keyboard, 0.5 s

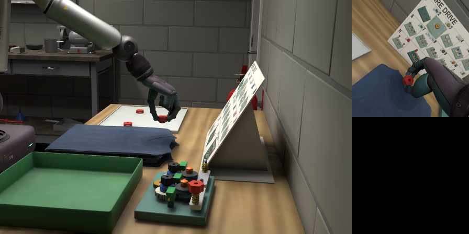R -35 308 1272, -1 100 0, 100 1 10, 23, tips 14 26 124, 24 64 126, 6 65 125, -10 42 56, -22 42 51. Base. Camera 412, 0 24 97, 100 -2 0

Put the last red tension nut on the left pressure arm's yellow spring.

> d44 r8 s129 q14 x15 index 0 -1 -1
